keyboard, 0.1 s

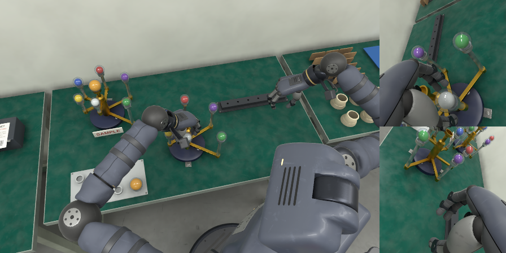R 339 805 600, 0 100 0, -100 0 5, 37, tips 15 21 124, 24 73 125, 6 73 125, -10 41 66, -22 39 59. L -4 825 478, 0 100 -1, -74 -1 -67, 48, tips 15 -15 125, 24 -78 126, 6 -78 125, -10 -41 66, -21 -39 59. Base. Camera 1008, 1 85 53, 100 -1 0

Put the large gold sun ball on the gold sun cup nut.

R> x1 L> a1 r12 z5 thumb 0 4 0 index -1 -4 0 middle 0 -4 0
